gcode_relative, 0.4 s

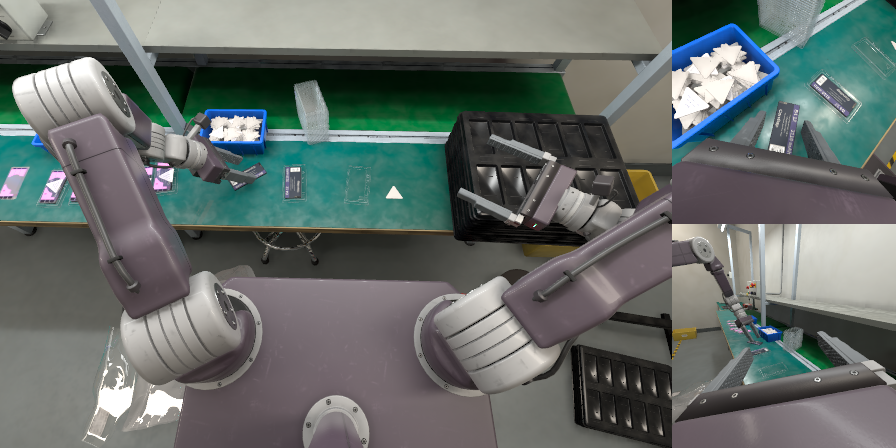R 376 -263 229, 54 84 -7, 82 -50 27, 110. L 497 254 31, 34 -46 -82, -80 -60 0, 62. Camera 3 1 755, 43 1 -90, 2 -100 0

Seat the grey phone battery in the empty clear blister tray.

T2 G91 G1 X-0.5 Y-4.5 Z-8.4
